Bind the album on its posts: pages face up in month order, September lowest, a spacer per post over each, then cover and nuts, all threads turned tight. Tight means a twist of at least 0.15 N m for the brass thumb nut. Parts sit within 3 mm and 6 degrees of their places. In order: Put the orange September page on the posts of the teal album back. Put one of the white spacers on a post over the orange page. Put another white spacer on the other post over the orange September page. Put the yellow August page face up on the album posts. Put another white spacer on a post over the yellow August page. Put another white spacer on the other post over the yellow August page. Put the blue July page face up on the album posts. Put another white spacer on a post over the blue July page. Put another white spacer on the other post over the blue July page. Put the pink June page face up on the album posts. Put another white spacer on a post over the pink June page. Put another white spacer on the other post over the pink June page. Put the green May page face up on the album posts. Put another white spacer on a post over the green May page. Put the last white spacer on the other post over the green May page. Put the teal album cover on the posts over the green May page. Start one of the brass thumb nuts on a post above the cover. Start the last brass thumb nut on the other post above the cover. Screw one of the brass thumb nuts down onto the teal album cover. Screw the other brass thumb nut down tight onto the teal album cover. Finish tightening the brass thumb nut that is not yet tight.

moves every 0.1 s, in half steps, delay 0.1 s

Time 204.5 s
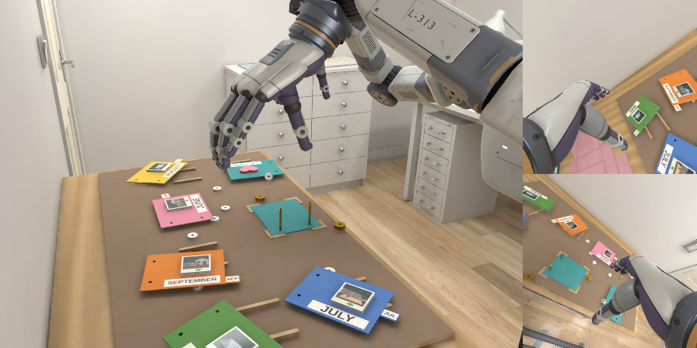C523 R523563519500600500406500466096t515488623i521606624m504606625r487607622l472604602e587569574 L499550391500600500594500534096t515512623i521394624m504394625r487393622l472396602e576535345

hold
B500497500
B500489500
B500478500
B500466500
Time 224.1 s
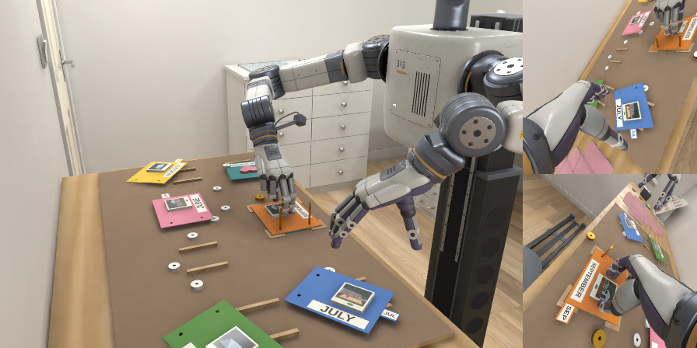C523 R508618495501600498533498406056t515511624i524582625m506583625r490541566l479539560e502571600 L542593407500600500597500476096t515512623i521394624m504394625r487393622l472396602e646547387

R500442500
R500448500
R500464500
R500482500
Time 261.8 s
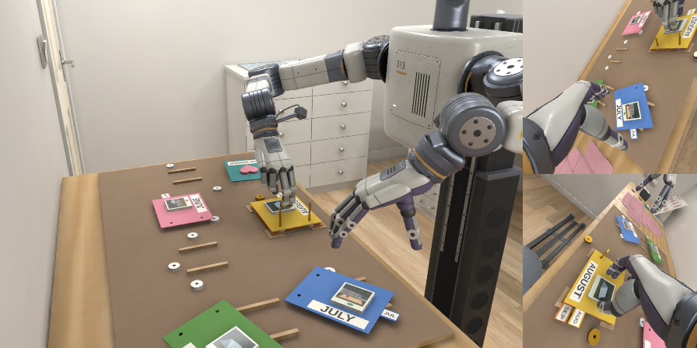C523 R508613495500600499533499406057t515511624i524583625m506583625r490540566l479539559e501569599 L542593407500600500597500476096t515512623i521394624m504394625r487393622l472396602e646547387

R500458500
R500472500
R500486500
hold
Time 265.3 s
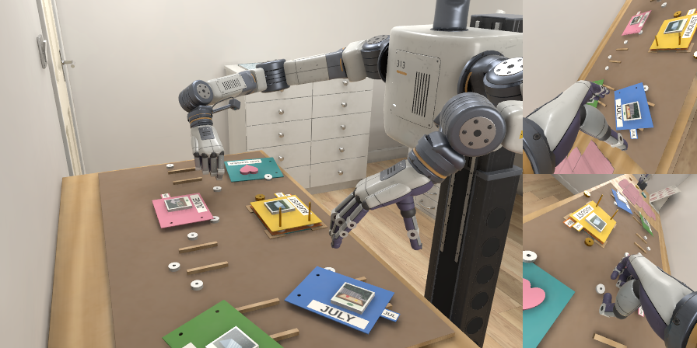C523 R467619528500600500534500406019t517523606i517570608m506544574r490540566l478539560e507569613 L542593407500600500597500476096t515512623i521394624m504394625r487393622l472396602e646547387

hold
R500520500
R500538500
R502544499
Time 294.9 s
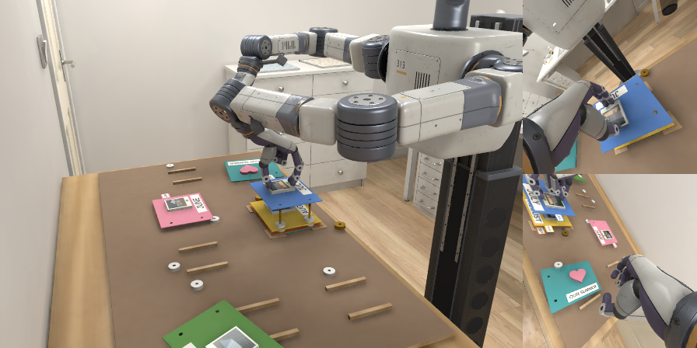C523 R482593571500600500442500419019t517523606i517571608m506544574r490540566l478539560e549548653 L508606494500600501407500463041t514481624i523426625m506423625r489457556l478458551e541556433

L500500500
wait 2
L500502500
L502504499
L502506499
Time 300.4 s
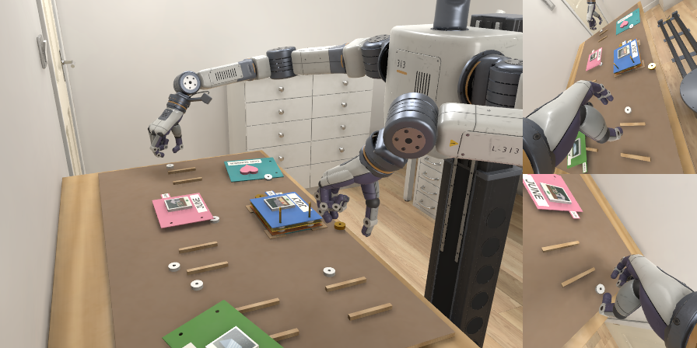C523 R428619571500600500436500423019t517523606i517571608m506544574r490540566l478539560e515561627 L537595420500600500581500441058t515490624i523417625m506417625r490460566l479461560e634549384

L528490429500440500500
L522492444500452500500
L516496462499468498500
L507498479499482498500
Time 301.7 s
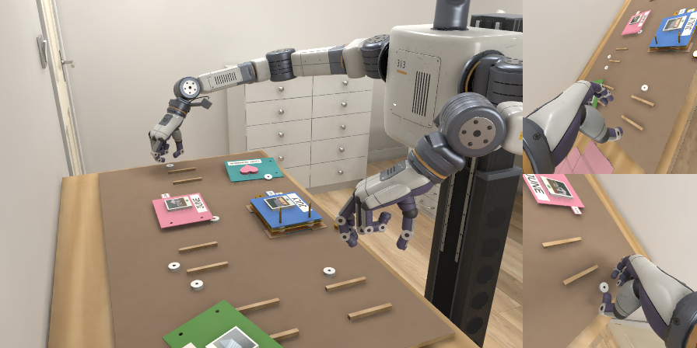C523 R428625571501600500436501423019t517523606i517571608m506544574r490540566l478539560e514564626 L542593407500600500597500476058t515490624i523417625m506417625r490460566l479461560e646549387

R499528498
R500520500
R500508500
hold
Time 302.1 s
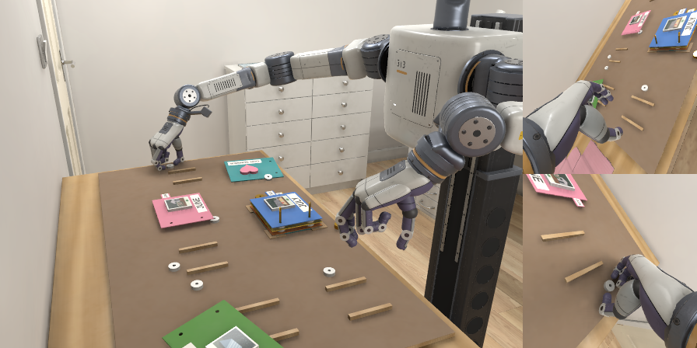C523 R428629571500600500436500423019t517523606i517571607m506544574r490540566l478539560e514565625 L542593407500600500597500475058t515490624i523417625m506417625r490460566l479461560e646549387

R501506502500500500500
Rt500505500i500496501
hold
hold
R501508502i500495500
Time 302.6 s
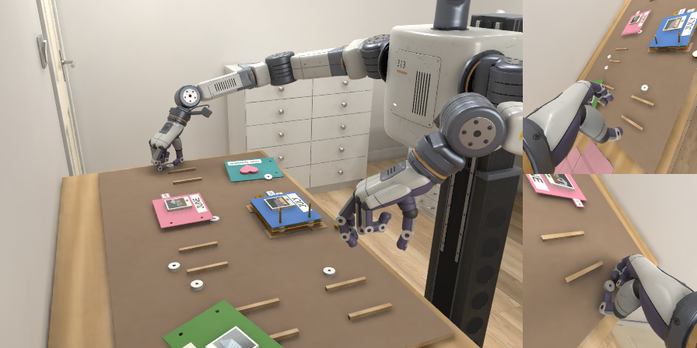C523 R428629571500600499436500423014t517527606i517569607m506544574r490540566l478539560e514565625 L542593407500600500597500475058t515490624i523417625m506417625r490460566l479461560e646549387

Rt500501500
Rt500497500i501495500
Rt500496500i501496500
Ri501496501
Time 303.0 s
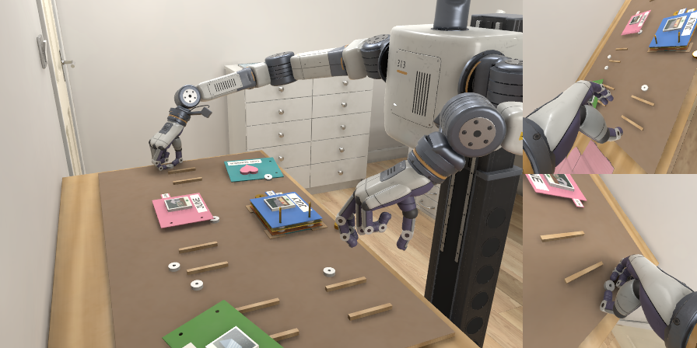C523 R428629571500600499436500423012t517527606i518565607m506544574r490540566l478539560e514565625 L542593407500600500597500475058t515490624i523417625m506417625r490460566l479461560e646549387

Ri500496501
Ri500496501
Ri500495500
Ri500495500
Rt500501500i500499500
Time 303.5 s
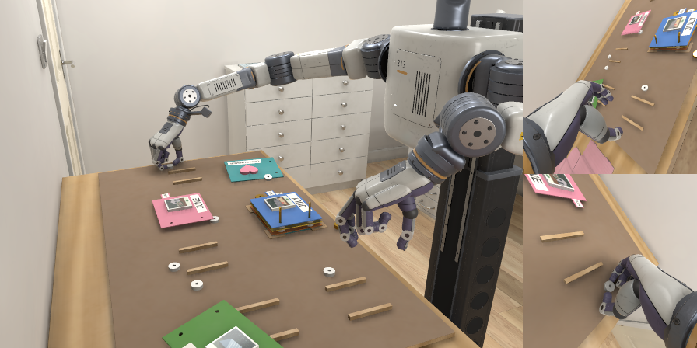C523 R428629571500600499436499423013t517524606i518561608m506544574r490540566l478539560e514565625 L542593407500600500597500475058t515490624i523417625m506417625r490460566l479461560e646549387

Rt500504499i500497499m500500499r500500499l501500499
Rt501506499i501495498m500500497r500500497l501500497
hold
Rt501504499i501495498m500500497r500500497l501500497
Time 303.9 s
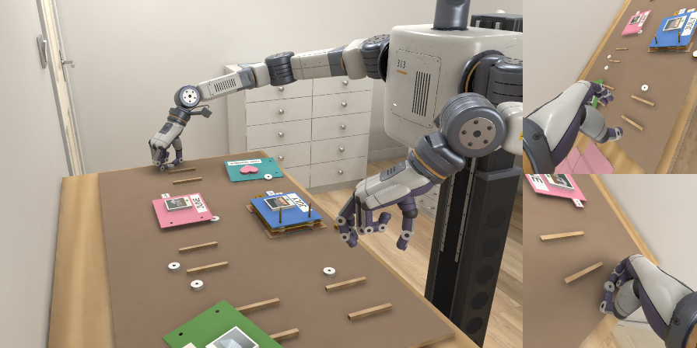C523 R428629571500600499436499423009t518529606i518560607m506544571r490540563l479539557e514565625 L542593407500600500597500475058t515490624i523417625m506417625r490460566l479461560e646549387

Rt500504499i501494499m500500497r500500497l501500497
Ri501494498m500500497
Rm500500497r500500497l500500498
Rm500500497r499500497l500500498
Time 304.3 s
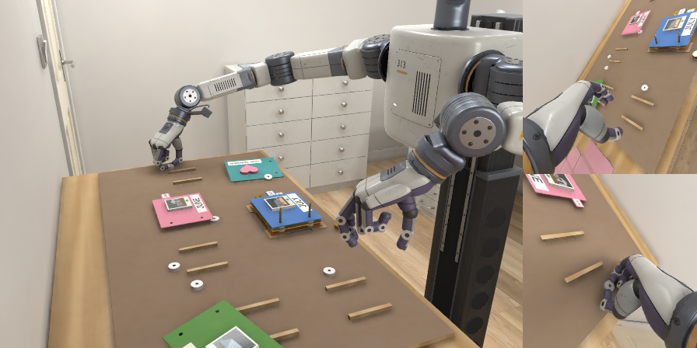C523 R428629571500600499436499423007t518530607i518561608m506544568r491540560l480539554e514565625 L542593407500600500597500475058t515490624i523417625m506417625r490460566l479461560e646549387

R501500502t499500499i501495499m500500497
R501488502m500500497r500501499l500501499
R509470493i501495498
R522454480r500502500l500501500
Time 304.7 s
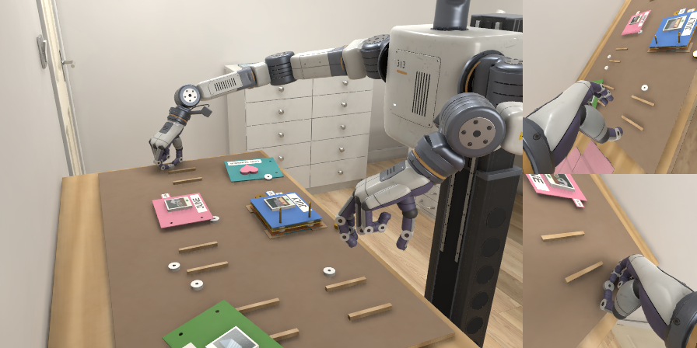C523 R428626571501600500436500423008t518529606i519560608m506544564r491540558l479540553e514564626 L542593407500600500597500475058t515490624i523417625m506417625r490460566l479461560e646549387

R543456461
R564466439e516478523
R577478426e512478518
R580484421m500500501l500501500
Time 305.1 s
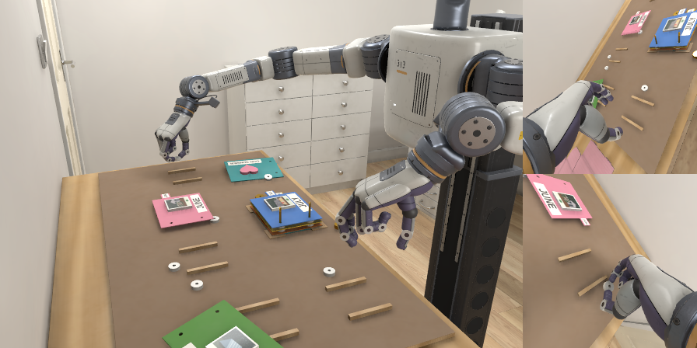C523 R439619561500600500436500423008t518529606i519560608m506544564r490542558l479540553e517560630 L542593407500600500597500475058t515490624i523417625m506417625r490460566l479461560e646549387

R582488419
R584488420
R583488421
R580486421
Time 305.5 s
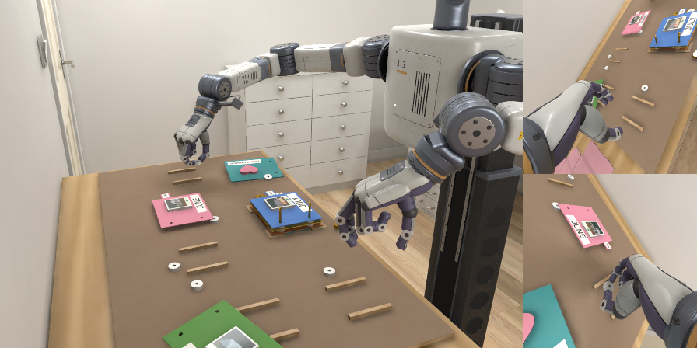C523 R458616542500600500436500423008t518529606i519560608m506544565r490542558l478541553e517559630 L542593407500600500597500475058t515490624i523417625m506417625r490460566l479461560e646549387

R582488419
R582488419e475502469
R582488419e470500463
R582486419
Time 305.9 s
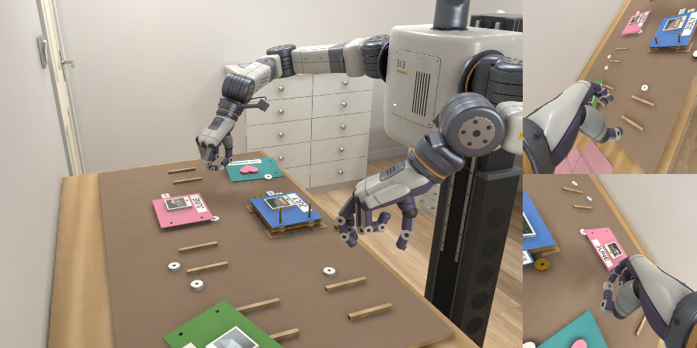C523 R473613527500600500436500423008t518529606i519560608m506544565r490542558l478541553e512560624 L542593407500600500597500475058t515490624i523417625m506417625r490460566l479461560e646549387

R583488421
R581488422
R581488422
R582488419e461510416
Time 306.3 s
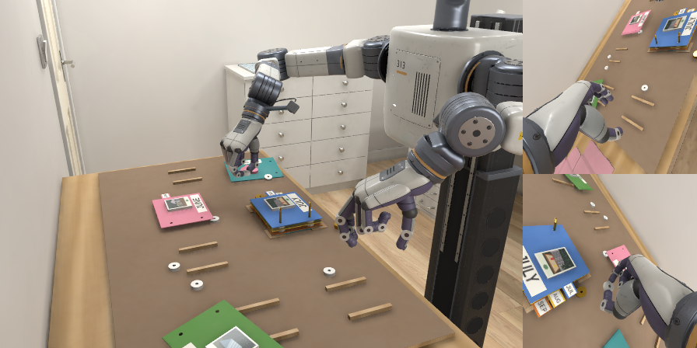C523 R490611511500600500436500423008t518529606i519560608m506544565r490542558l478541553e505562611 L542593407500600500597500475058t515490624i523417625m506417625r490460566l479461560e646549387

R582488419e462504405
R583488418
R583488421
R580488421
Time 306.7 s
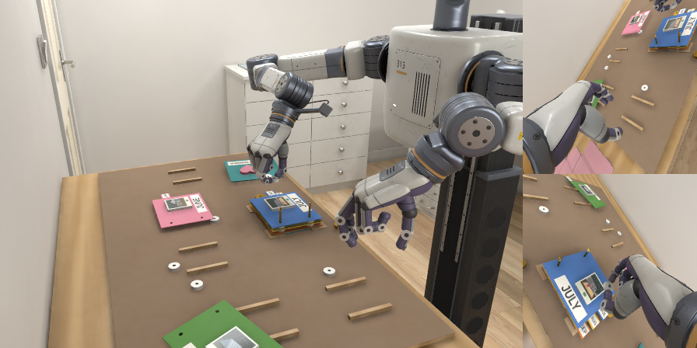C523 R508608494500600500436500423008t518529606i519560608m506544565r490542558l478541553e498564590 L542593407500600500597500475058t515490624i523417625m506417625r490460566l479461560e646549387

R570496431
R557508444e498510412
R538518464e502508442
R516524485
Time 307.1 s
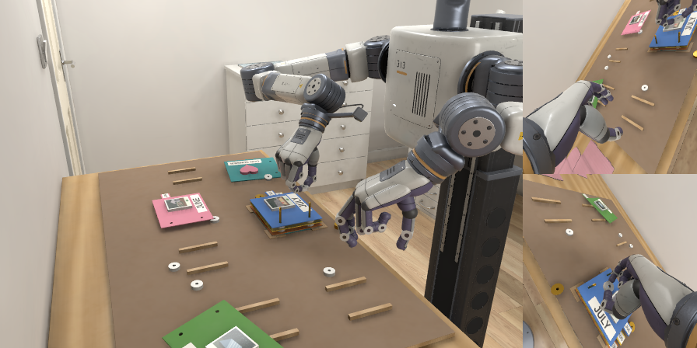C523 R522609480500600500436500423008t518529606i519560608m506544565r490542558l478541553e496566572 L542593407500600500597500475058t515490624i523417625m506417625r490460566l479461560e646549387

R503522498
hold
R500504500
hold
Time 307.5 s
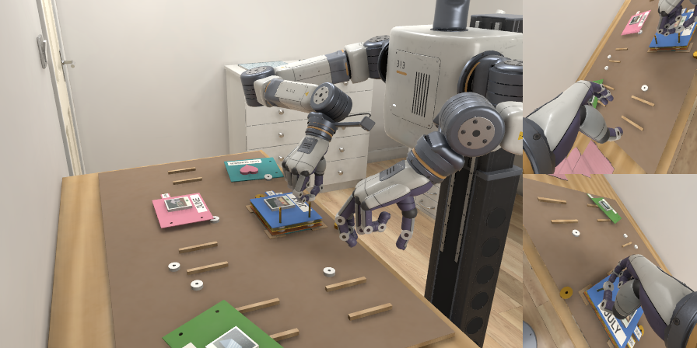C523 R522612479500600500436500423008t518529606i519560608m506544565r490542558l478541553e497568571 L542593407500600500597500475058t515490624i523417625m506417625r490460566l479461560e646549387

hold
hold
R500504503
R500510503
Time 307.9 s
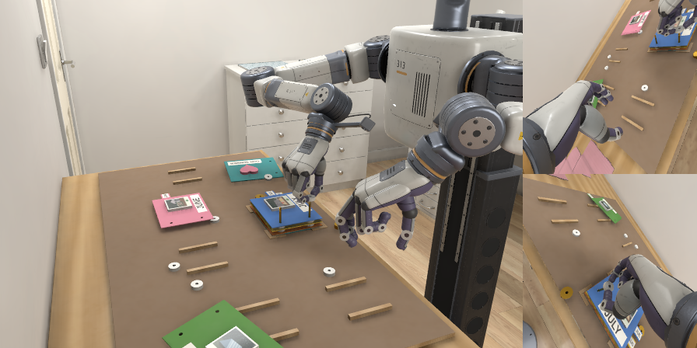C523 R523612479500600500436500423008t518529606i519560608m506544565r490542558l478541553e497568571 L542593407500600500597500475058t515490624i523417625m506417625r490460566l479461560e646549387

R500512500
R500512500
R500518500
R500524500
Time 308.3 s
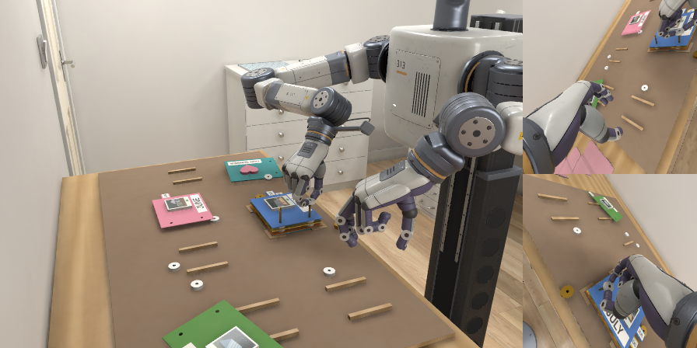C523 R523616479501600500436500423008t518529606i519560608m506544565r490542558l478541553e497570572 L542593407500600500597500475058t515490624i523417625m506417625r490460566l479461560e646549387

R500530500
R500534500
R500530500
R500520500
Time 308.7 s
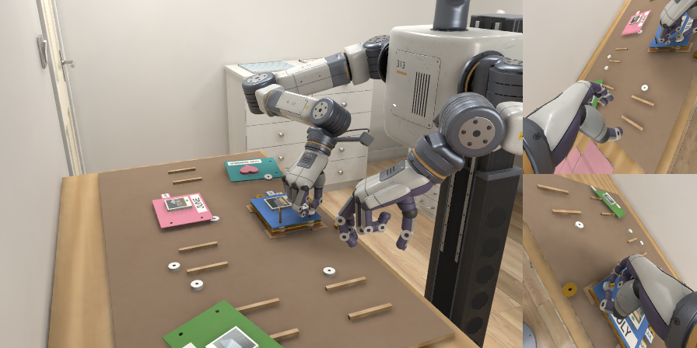C523 R523622479501600500436500423008t518529606i519560608m506544565r490542558l478541553e498574572 L542593407500600500597500475058t515490624i523417625m506417625r490460566l479461560e646549387

R500510500
hold
hold
hold
Ri500498499
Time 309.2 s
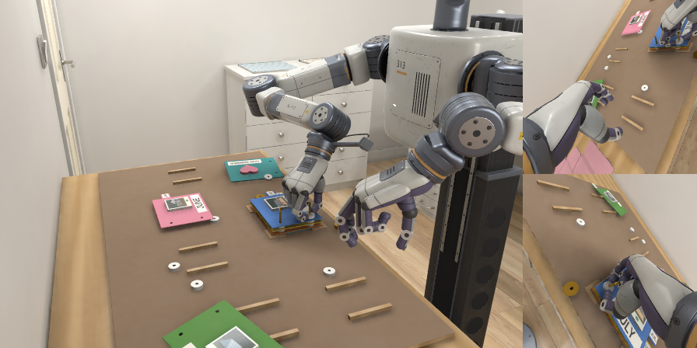C523 R522623479500600500436500423008t518529606i519560608m506544565r490542558l478541553e498575573 L542593407500600500597500475058t515490624i523417625m506417625r490460566l479461560e646549387

Rt501500500i500499500
Rt500498500i500502500
Rt500495501i500504500
Rt499494500i499508500m500500502r500500502l500500501
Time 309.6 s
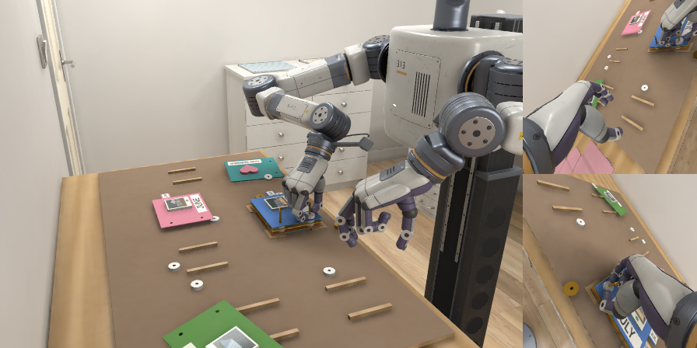C523 R523623479500600500436500423012t518527607i518562608m506544565r490542558l478541553e498575573 L542593407500600500597500475058t515490624i523417625m506417625r490460566l479461560e646549387

Rt499497500i499507500m500499505l500500503
Rt499501499m500500506l500498505
Rm500500506r500500502
Ri499500500m500500504l501499503
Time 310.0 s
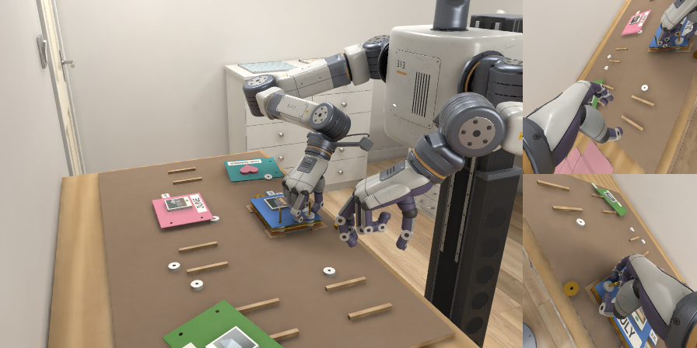C523 R523623479500600500436500423016t517525606i518569608m506544572r490541561l478539558e498575573 L542593407500600500597500475058t515490624i523417625m506417625r490460566l479461560e646549387

Rm500500503r500500502
Rr500500502l501500501
Rl500500501
Rr500500502
R500488500t500497500i500502499
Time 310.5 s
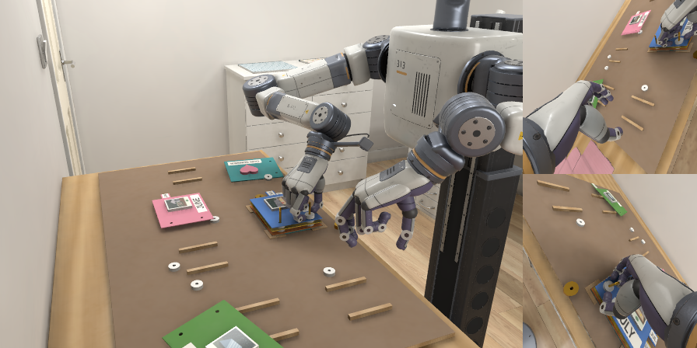C523 R523623479501600500436500423016t517525606i517569608m506544574r490541564l479539559e498575573 L542593407500600500597500475058t515490624i523417625m506417625r490460566l479461560e646549387

R500466500e493476495
R500442497i500502500r500499501e491462489
R500422490e491454482
R504426476r500499501e492456468
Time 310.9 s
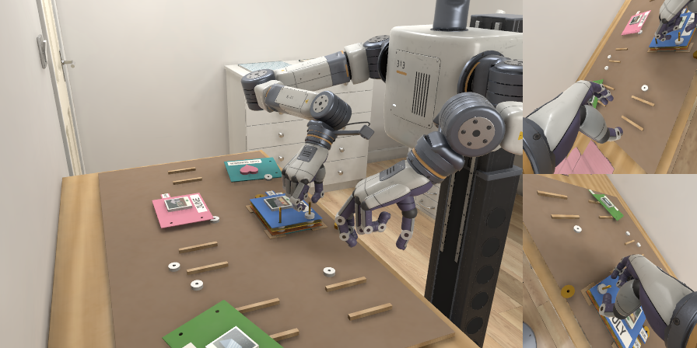C523 R522612479500600500436500423020t517522606i517571608m506544574r490541565l479539559e497568571 L542593407500600500597500475058t515490624i523417625m506417625r490460566l479461560e646549387

R506444457
R506472434
R508498414
R511516404
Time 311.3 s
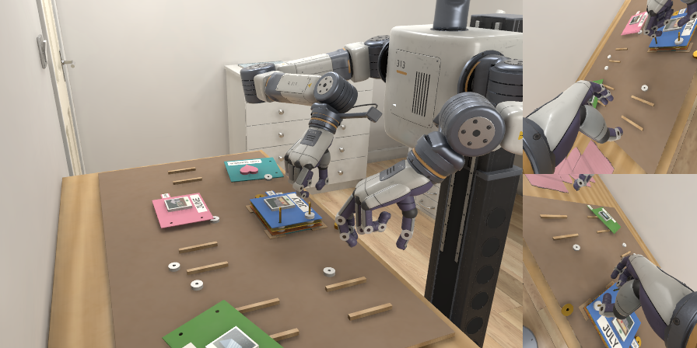C523 R524605463501600500436501423020t517522606i517571608m506544574r490540566l479539559e498564557 L542593407500600500597500475058t515490624i523417625m506417625r490460566l479461560e646549387

R512526403
R511528404e529508418
R511530404
R510530413
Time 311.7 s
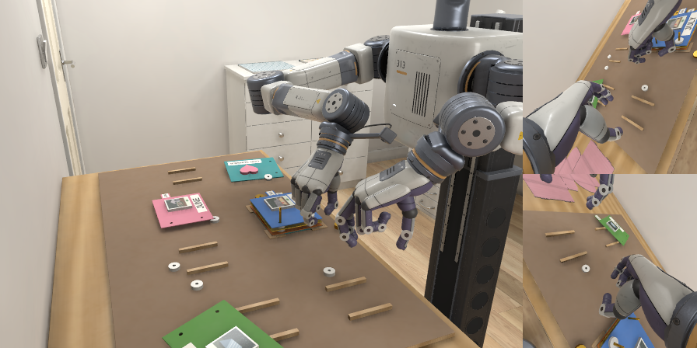C523 R527611443501600501436501423020t517522606i517571608m506544574r490540566l479539559e504566539 L542593407500600500597500475058t515490624i523417625m506417625r490460566l479461560e646549387

R510534426
R506534447
R502534470498500501500
R500524490
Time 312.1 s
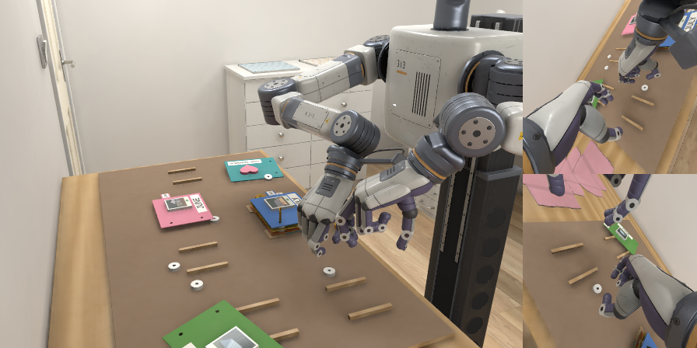C523 R528618433500600500436501423020t517522606i517571608m506544574r490540566l479539559e510570529 L542593407500600500597500475058t515490624i523417625m506417625r490460566l479461560e646549387

R499512498
hold
hold
hold
hold
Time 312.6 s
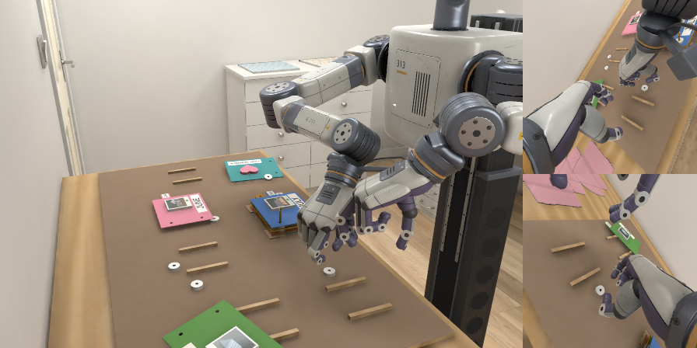C523 R528619433500600500436500423020t517522606i517571608m506544574r490540566l479539559e510571529 L542593407500600500597500475058t515490624i523417625m506417625r490460566l479461560e646549387

R502520503
R502538506e502514503
R501546504
R500540500e508530504
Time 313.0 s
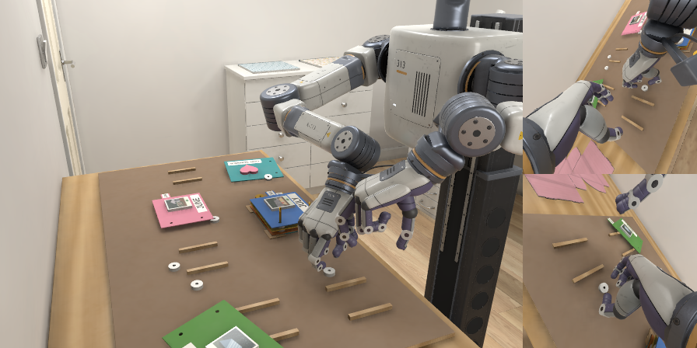C523 R528625434500600500436500423020t517522606i517571608m506544574r490540566l479539559e511573530 L542593407500600500597500475058t515490624i523417625m506417625r490460566l479461560e646549387

R500530500e511536504
R500518500e510530503
R498510501
R501506502
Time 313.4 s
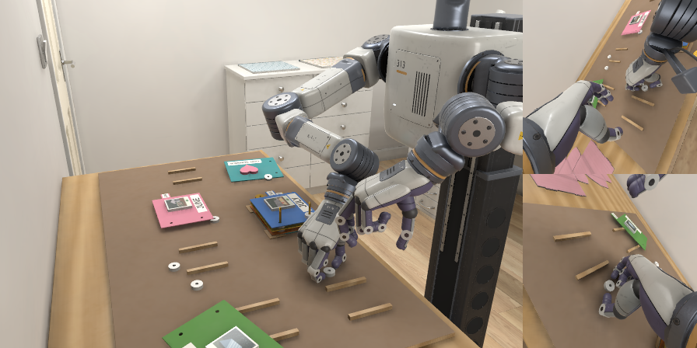C523 R528629434500600499436500423020t517522606i517571607m506544574r490540566l479539559e512579531 L542593407500600500597500475058t515490624i523417625m506417625r490460566l479461560e646549387

hold
Rt500504501i500496501
L500500500
hold
Rt501504500i501495501
Ri501495500
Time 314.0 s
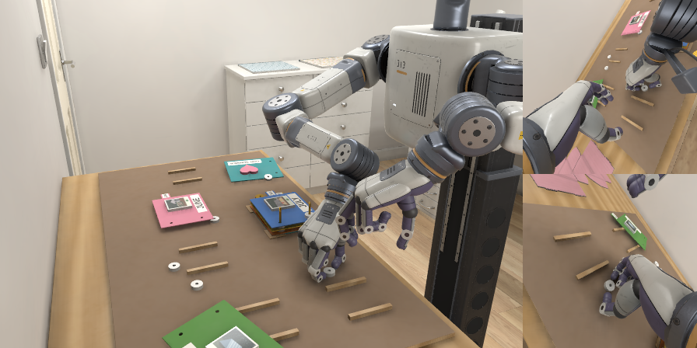C523 R528629434500600499436500423016t517525607i517568608m506544574r490540566l479539559e512579531 L542593407500600500597500475058t515490624i523417625m506417625r490460566l479461560e646549387

hold
Rt500503500i500495500
R501506502501500502500i500495500
Rt500503500
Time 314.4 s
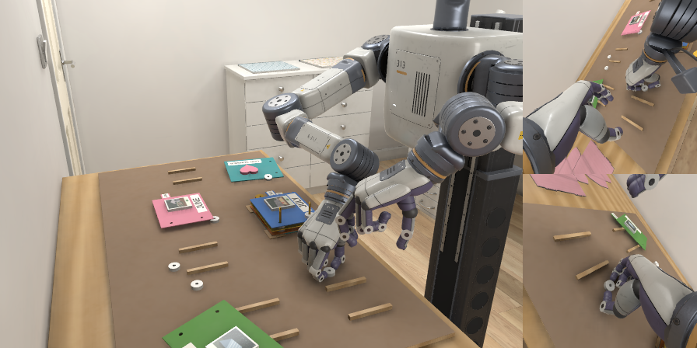C523 R528629434500600500436500423010t517528607i518563607m506544574r490540566l479539559e512579531 L542593407500600500597500475058t515490624i523417625m506417625r490460566l479461560e646549387

Rt501504500i501495501
Rt500502500i500500501
Rt500501499i500498499m500500499
Rt500504498i500496498m500500497r500500497l500500498
Ri501495498l501500497
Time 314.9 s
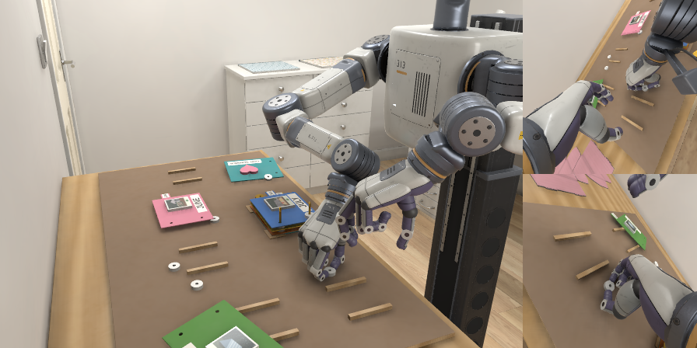C523 R528629434499600500436499423008t517530606i518562607m506544573r490540565l478539559e512579531 L542593407500600500597500475058t515490624i523417625m506417625r490460566l479461560e646549387

Rt501505498i501494498m500500497r500500497
Rm500500497r500500497l501501498
Rm500500497l500500498
Rm500500497r500500497l500500498
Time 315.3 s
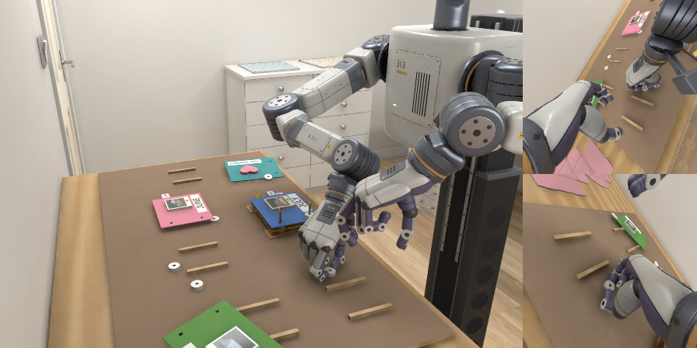C523 R528629434499600500436499423007t518531606i518562607m507544569r491540561l479540556e512579531 L542593407500600500597500475058t515490624i523417625m506417625r490460566l479461560e646549387

hold
R500504500t500503498i501494498m500500497r500500497l500501498
R500494500i501495498m500500497l500501498
R498480501t500502499m500500497r499501498l500501498
R495464509i501495498m500501498
